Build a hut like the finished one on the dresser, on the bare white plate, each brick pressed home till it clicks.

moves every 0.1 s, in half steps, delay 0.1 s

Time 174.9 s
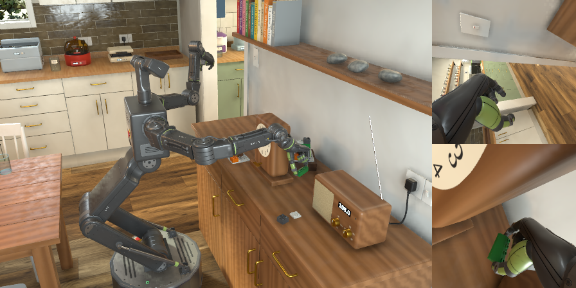C525 R591691613528594480569494572039t515510625i515584625m507544564r490541557l478541552e492660583 L484648856474579556409500458026t515482624i515425626m507457574r490460566l478461559e462677799

R488368500506510496500e500454510
R482370511506510496500
R477374521504510496500r499501499
R469386537502510496500
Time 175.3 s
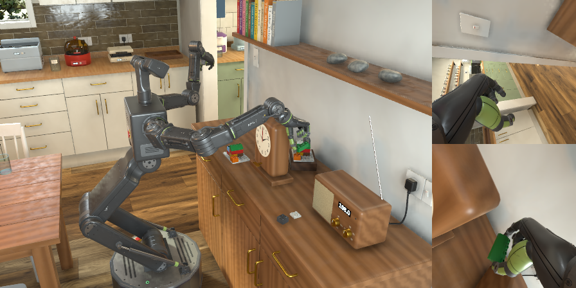C525 R588663615530594482574489566039t515510625i515584625m507545563r490542556l478542551e492651585 L484648856474579556409500458026t515482624i515425626m507457574r490460566l478461559e462677799

R460398554502510498500
R453416570502508500500
R445432582500508500500e501460520
R438450595498508500500e503460522
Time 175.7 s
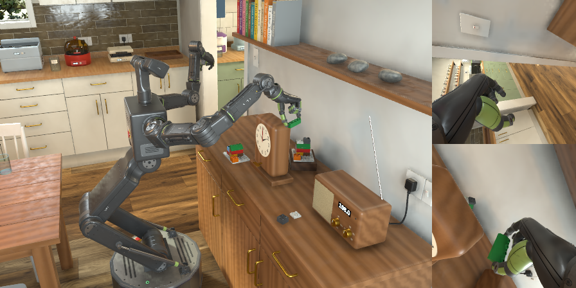C525 R578645630529594481578488561039t515510625i515584625m507545563r490543556l478542551e493642589 L484648856474579556409500458026t515482624i515425626m507457574r490460566l478461559e462677799

R434464603498508502500e507464528
R432478609498508504500e511464534
R430492609496508504500e512466538
R430506609498506502500e512468540
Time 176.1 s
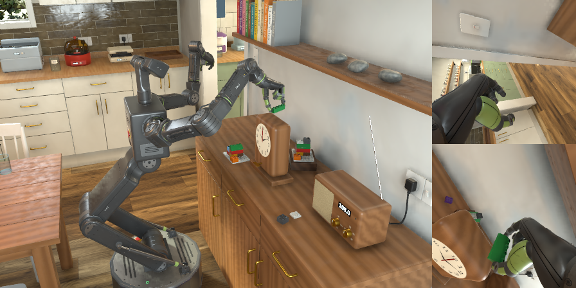C525 R564640653527594477582490556039t515510625i515584625m507545563r490543556l478542551e495635596 L484648856474579556409500458026t515482624i515425626m507457574r490460566l478461559e462677799

R428518607498506504500
R428530601498506504500
R430544595500506502500
R433558587500506502500e516484543
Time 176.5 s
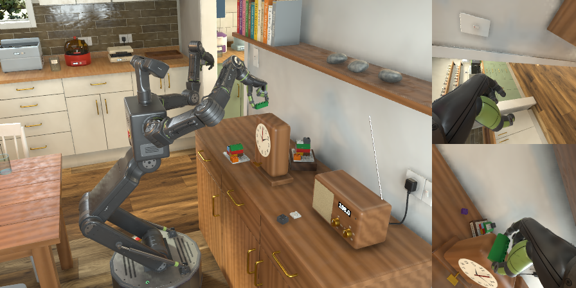C525 R548647676524594475585492553039t515510625i515584625m507545563r490543556l478542551e498629605 L484648856474579555409500458026t515482624i515425626m507457574r490460566l478461559e462677799

R435572579500506504500e518486547
R439584571500506504500e522496549
R445594564502508504500e526504553
R448602556502510504500e528510557
